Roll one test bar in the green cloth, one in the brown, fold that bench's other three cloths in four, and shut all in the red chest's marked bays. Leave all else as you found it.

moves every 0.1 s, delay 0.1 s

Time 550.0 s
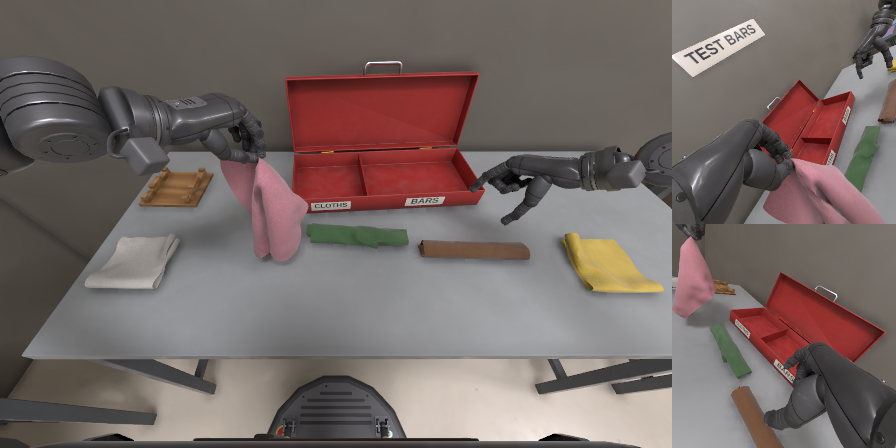C550 R574589338466594501448481583050t515503625i515592626m506544573r490540565l479539559e636556246 L465562337527591532439542433000t516457621i521444625m505446624r488448622l472446609e370535265 E500549

R462492514498489505500e489511537 L503497489500513499500
R462493513498489505500 L503497489500513499500
R463494511498488505500 L503497490500514499500
R465495510497488505500 L504498490500514499500
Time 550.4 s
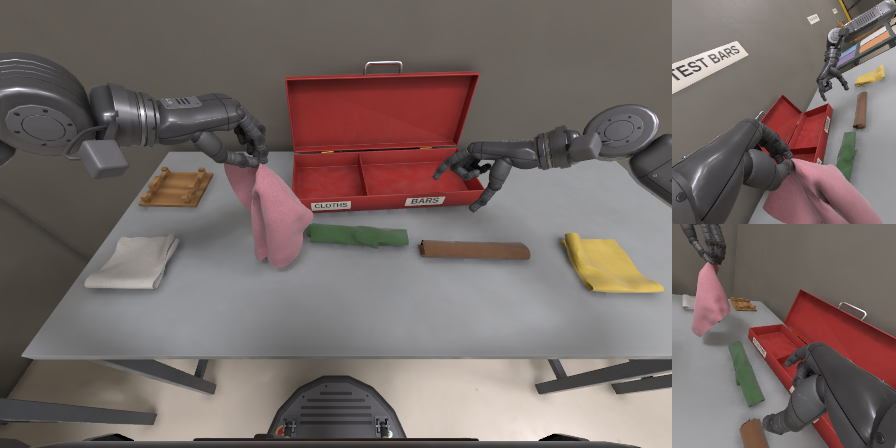C550 R557586343460591491436479574055t515499624i515595625m506544574r490540566l478539560e631561263 L467561332534590526427543446000t516457621i521444625m505446624r488448622l472446609e369537264 E500549

R467495508497489504500 L504499490500513499500
R467496507497489504500 L504499490501513500500
R468496505497489504500 L503499491501513500500
R469497504497489504500 L503499491500514499500
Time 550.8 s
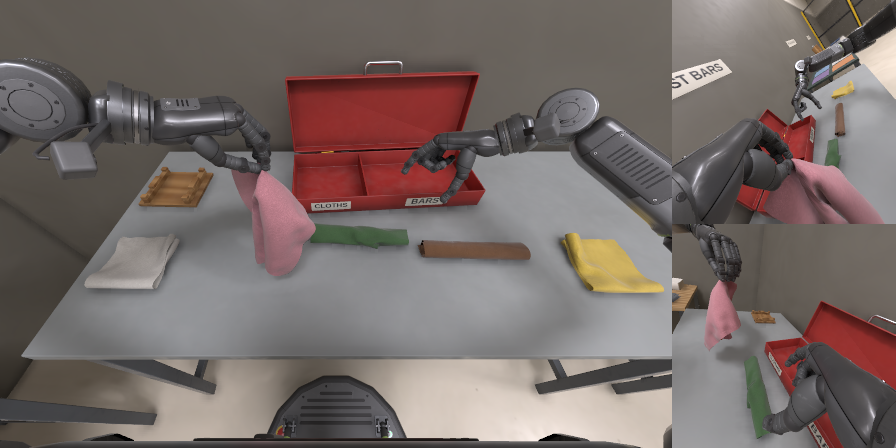C550 R543584346457587479425478562055t515499624i515595625m506544574r490540566l478539560e622566277 L469560328539590520418544462000t516457621i521444625m505446624r488448622l472446609e369540264 E500549

R468497504497488504500e477503527 L504499491500514499500
R467497504496488504500 L504499491500515500500
R467497504496487504500 L504500491500515500500
R466498504495487503500 L505500490500516499500e505503511
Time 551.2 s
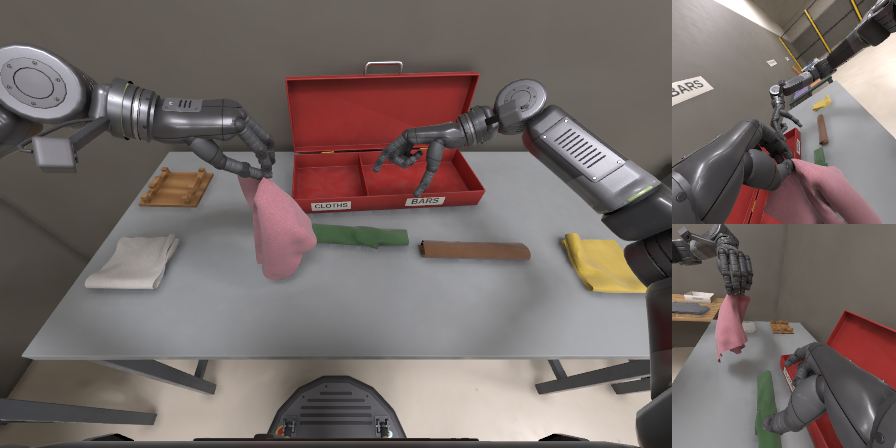C550 R529583348457583466416476549055t515499624i515595625m506544574r490540566l478539560e612568289 L471560324543590510412544481000t516456621i521444625m505446624r488448622l472446609e370542268 E500549

R466498503495487503500 L505499490500516499500e506502512
R468498503496487503500 L504498491500515499500e507502513
R470498502496487503500 L505499491500514499500e507503513
R472497502495488502500 L505499492500514500500e508501514
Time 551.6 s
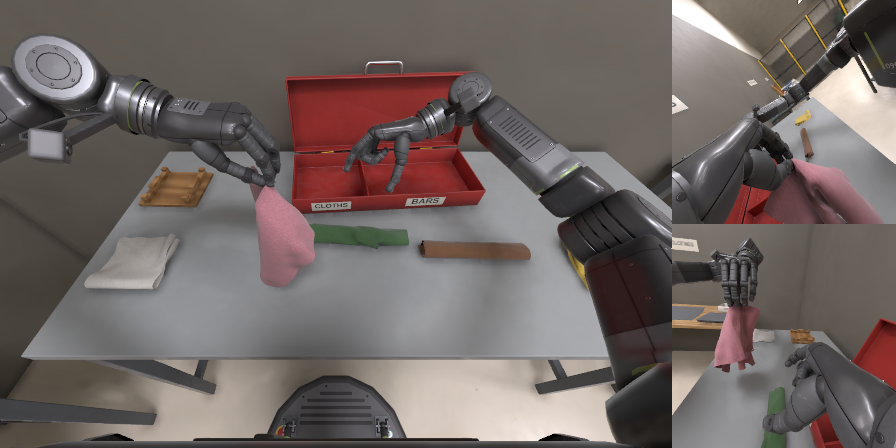C551 R514582349461578452409475533055t515499624i515595625m506544574r490540566l478539560e596569301 L473560320546589500411546501000t516456621i521444625m504446624r488448622l472446609e373544272 E500549

R474499502495489502500 L504499492500513500500
R477498502496490502500 L504499493499511499500
R480498501497492501500 L504500494499510500500
R483498500498493501500 L504499495500509500500
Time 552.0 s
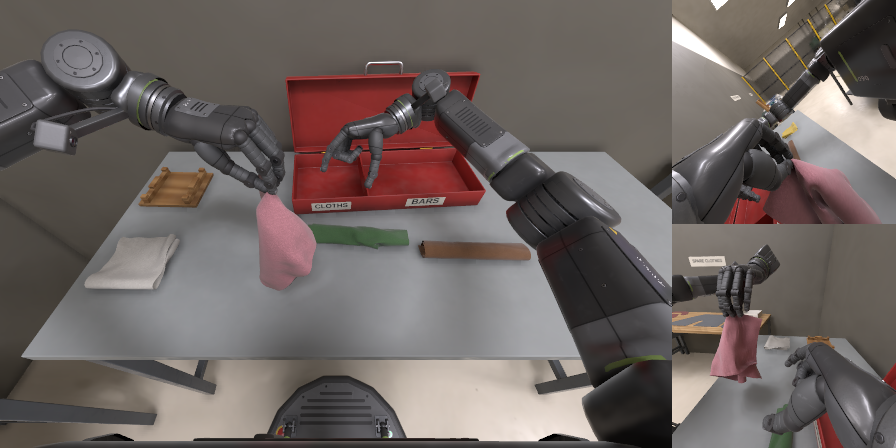C551 R504582350468573440405474519055t515499624i515595625m506544574r490540566l478539560e580568309 L474561317546588491413547517000t516456621i521444625m504446624r488448622l472446609e376545277 E500549

R489498499498495501500 L503498495500506500500
R494499499499497500500 L502499497500503500500e503509505
R498499499 L502499498
R500499499500499500500 L502499498500501500500
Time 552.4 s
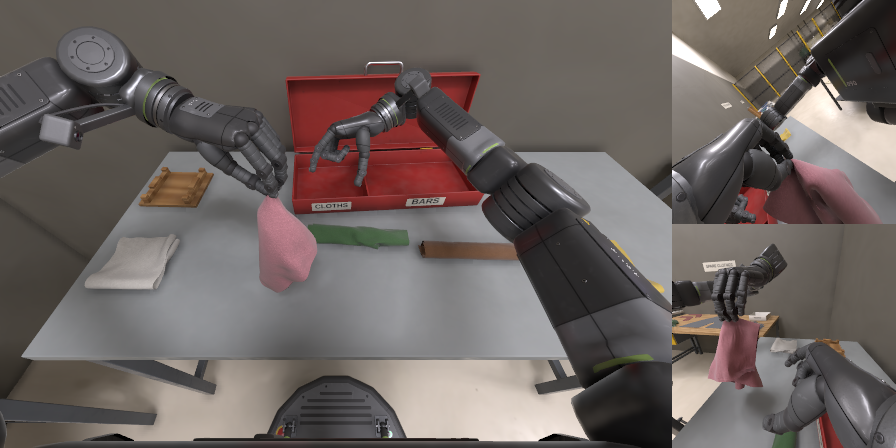C551 R499582350472572437404474514055t515499624i515595625m506544574r490540566l478539560e570566312 L475561316545588488415547524000t515456621i521444625m504446624r488448622l472446609e378546281 E500549

hold
hold
hold
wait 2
R503499498 L502499498
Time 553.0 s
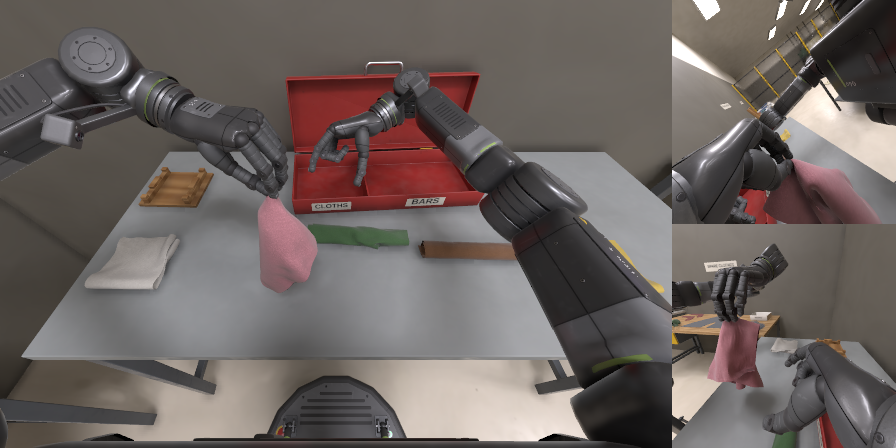C551 R499582350472572436404474513055t515499624i515595625m506544574r490540566l478539560e569566312 L475561315545588487415547525000t515456621i521444625m504446624r488448622l472446609e378547281 E500549

L503499498
R502499498
hold
hold
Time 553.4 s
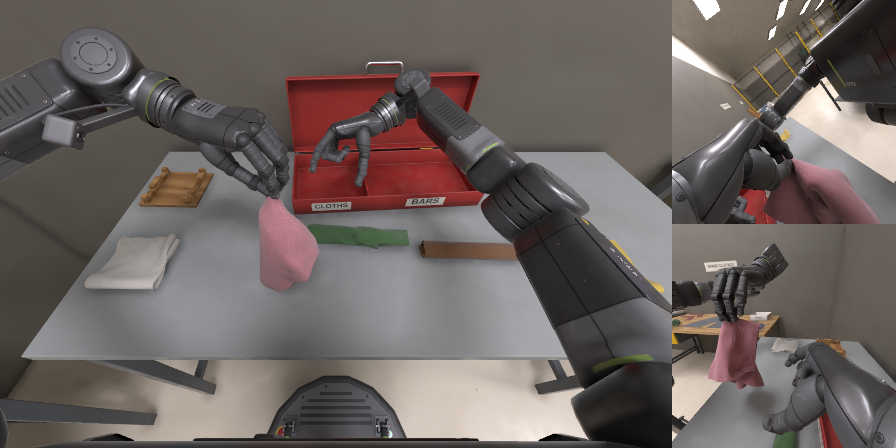C551 R499582350472572436404474513055t515499624i515595625m506544574r490540566l478539560e570566312 L476561315545588487415547525000t515456621i521444625m504446624r488448622l472446609e378547281 E500549

hold
hold
hold
hold
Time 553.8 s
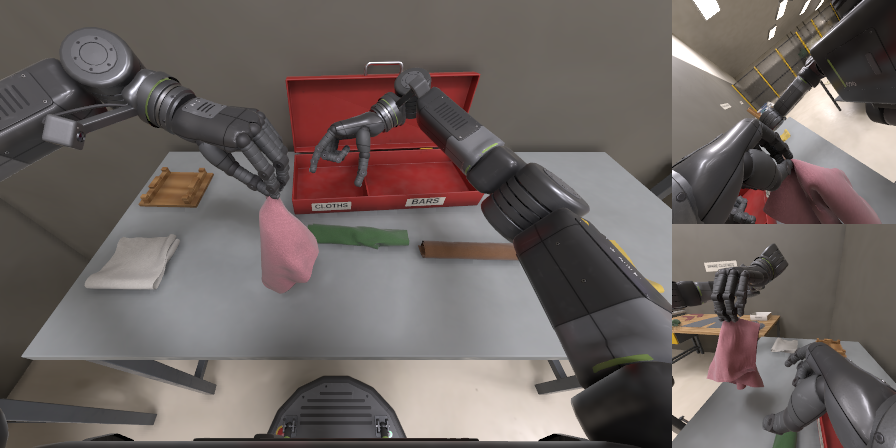C551 R499582350472572436404474513055t515499624i515595625m506544574r490540566l478539560e570566312 L476561315545588487415547525000t515456621i521444625m504446624r488448622l472446609e378547281 E500549

hold
hold
hold
hold
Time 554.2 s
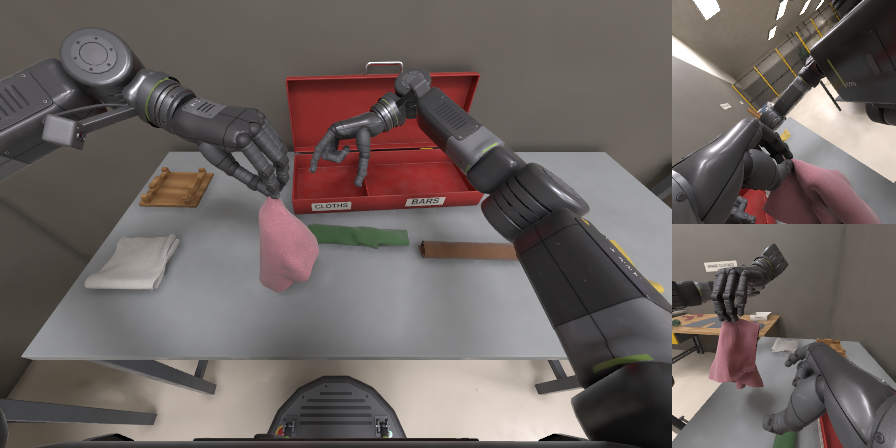C551 R499582350472572436404474513055t515499624i515595625m506544574r490540566l478539560e570566312 L476561315545588487415547525000t515456621i521444625m504446624r488448622l472446609e378547281 E500549

hold
hold
hold
hold
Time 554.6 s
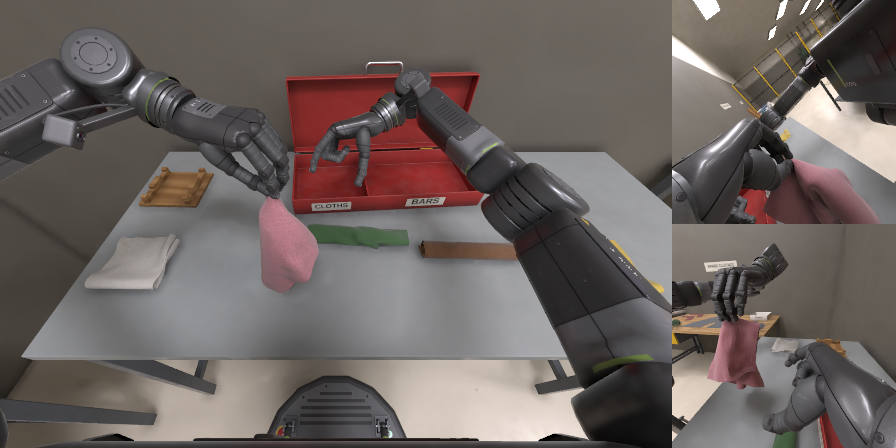C551 R499582350472572436404474513055t515499624i515595625m506544574r490540566l478539560e570566312 L476561315545588487415547525000t515456621i521444625m504446624r488448622l472446609e378547281 E500549

hold
hold
hold
hold
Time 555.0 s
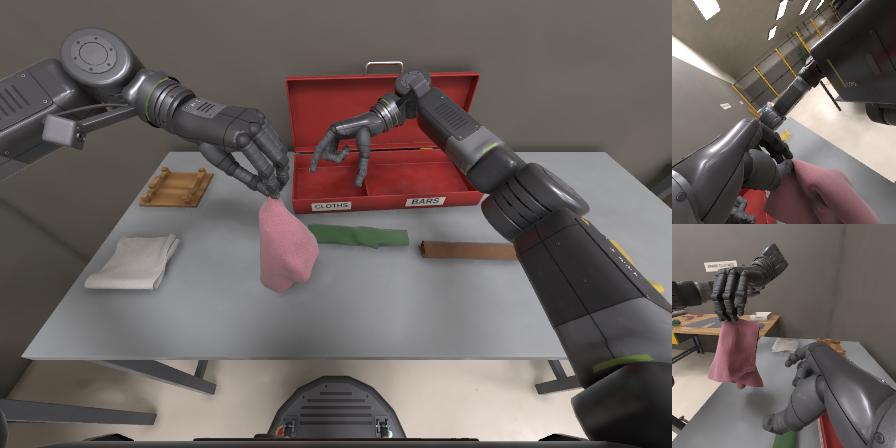C551 R499582350472572436404474513055t515499624i515595625m506544574r490540566l478539560e570566312 L476561315545588487415547525000t515456621i521444625m504446624r488448622l472446609e378547281 E500549

hold
R496500496500499500500t500503500i500497500
R490502492499497500500t500506501i500493501m500500499r500500499l501500499
R481504487499494499500t500502500i500497500m499500500r500500499l501500500
R475505483499492498500t500504500i500495500r500501500
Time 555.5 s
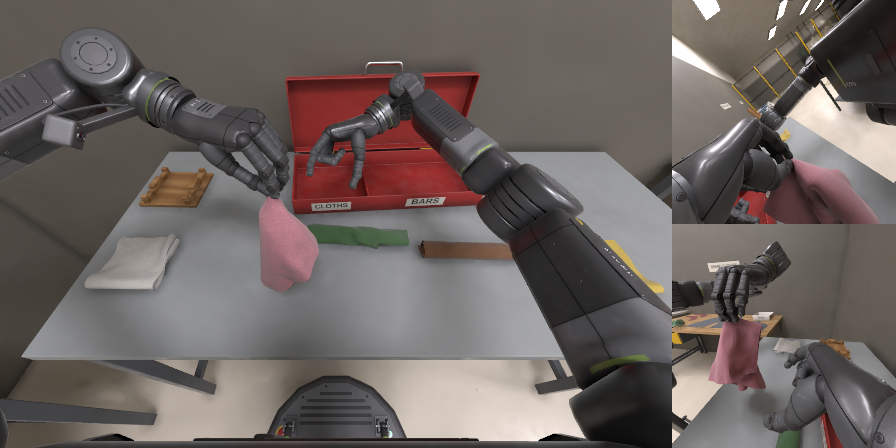C551 R496583348474571435404475510049t515503625i515590626m506544574r490540566l479539559e568567312 L475561315545588487415547525000t515456621i521444625m504446624r488448622l472446609e378547281 E500549

R470506480498490498500r500500501
R468508479498489498500t500503500i500495500e468498502
R469508480499490498500t500504500i500496500m501500500e469497501
R472505482499492499500i500495500e470498500
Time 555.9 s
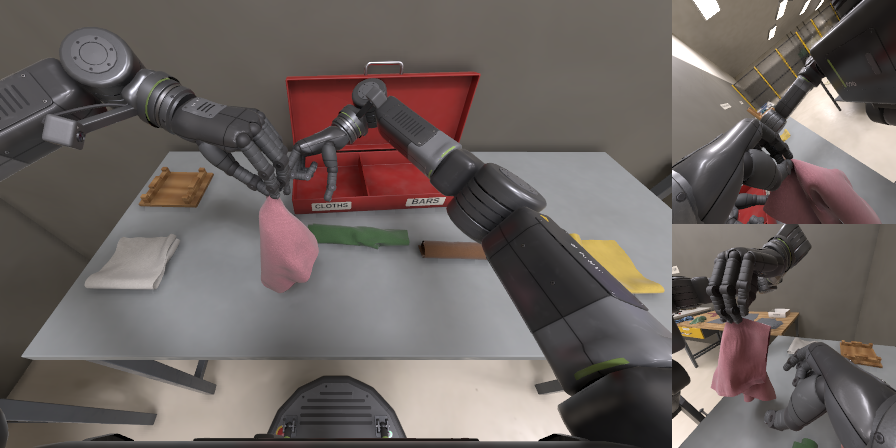C551 R482586338488570430403478495043t515507625i515584625m506544574r490540567l479539560e554567313 L476561315545588487415547525000t515456621i521444625m504446624r488448622l472446609e379547281 E500549

R480504486499494499500t500503500i500496500e476497500
R488503490499495499500t500503500e483496499
R495500495t500503500
Rt500503500
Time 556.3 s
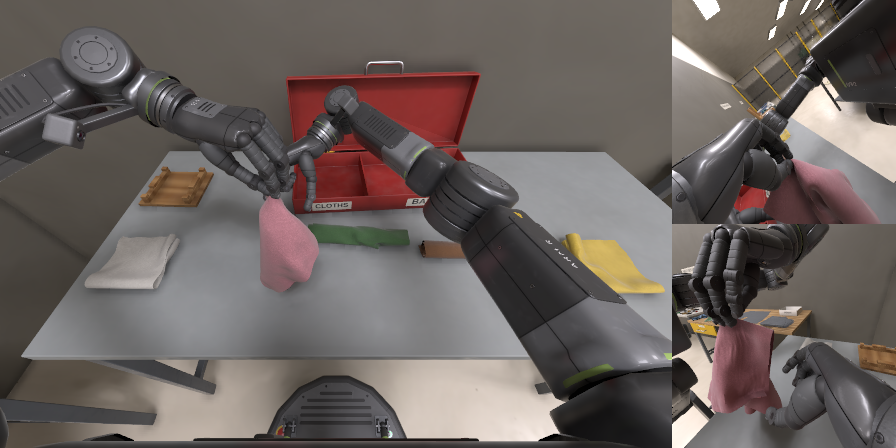C551 R475588334494569428403479488037t515510625i515581625m507544574r490540567l479539560e548565313 L476560315545588487415547525000t515456621i521444625m504446624r488448622l472446609e379547282 E500549

Rt500504500i500494500m500500499r500500499l500500499
Rt501510499i501488499m500500497r500500497l500500498
Rt500501500i500499500m499500500r500500499l499500500
R501500498t500499500i500505500m500500501r500500501l500500501
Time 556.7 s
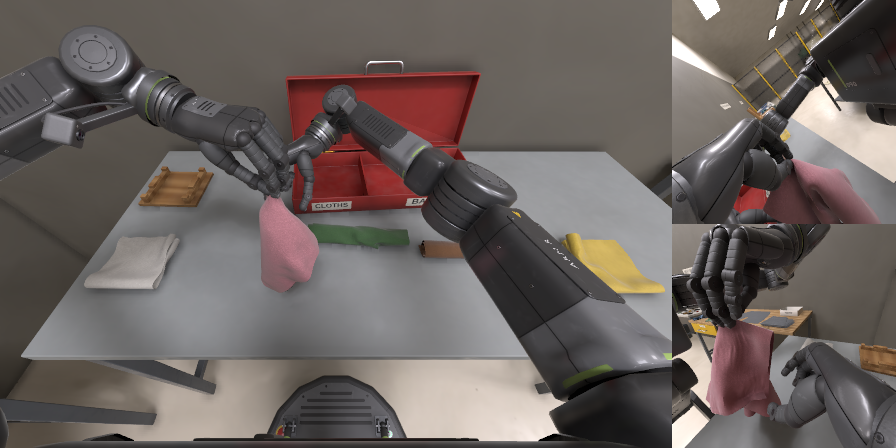C551 R475587334494569428403479488026t515517624i515572625m506544572r490540565l479539558e547565313 L476560315545588487415547525000t515456621i521444625m504446624r488448622l472446609e379547282 E500549

R502500494500499500500
R503501489500498500500t500499500i500502500
R504503483500497500500
R504504479500496500500t500502500i500498500
